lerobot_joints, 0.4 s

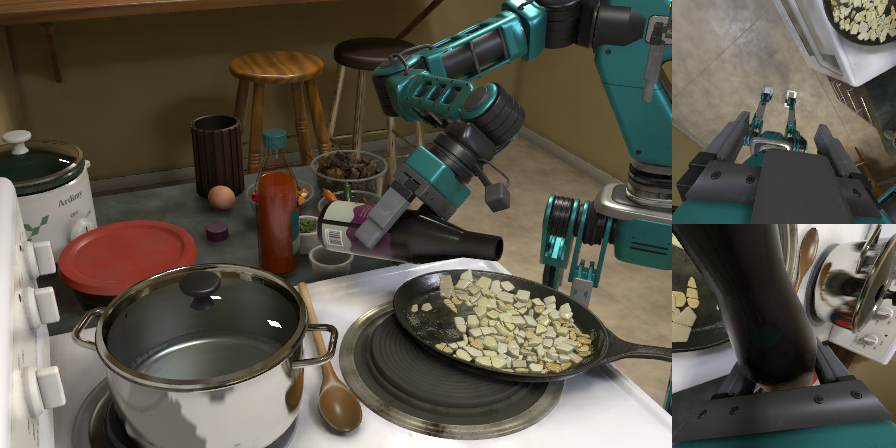R joints 66 42 -63 93 -152 96 -30, 597 -326 102, 51 -47 -72, 73 -20 65, 69. L joints 112 14 -79 99 -66 102 -90, 347 -7 262, 0 0 -100, 0 -100 0, 94. Torso joints 229. Camera 1327 -65 544, -81 -36 -47, -41 91 0
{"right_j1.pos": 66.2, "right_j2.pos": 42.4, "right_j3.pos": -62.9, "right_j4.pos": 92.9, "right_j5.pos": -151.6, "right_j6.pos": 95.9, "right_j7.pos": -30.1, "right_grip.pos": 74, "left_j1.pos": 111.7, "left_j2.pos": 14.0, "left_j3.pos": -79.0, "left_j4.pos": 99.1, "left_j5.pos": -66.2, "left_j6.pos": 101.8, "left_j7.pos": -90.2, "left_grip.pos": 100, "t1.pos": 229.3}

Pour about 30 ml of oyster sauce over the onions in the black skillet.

{"right_j1.pos": 72.9, "right_j2.pos": 41.3, "right_j3.pos": -73.9, "right_j4.pos": 92.1, "right_j5.pos": -153.0, "right_j6.pos": 99.0, "right_j7.pos": -29.1, "right_grip.pos": 63, "left_j1.pos": 111.8, "left_j2.pos": 14.0, "left_j3.pos": -78.9, "left_j4.pos": 99.1, "left_j5.pos": -66.1, "left_j6.pos": 101.8, "left_j7.pos": -90.2, "left_grip.pos": 100, "t1.pos": 228.6}
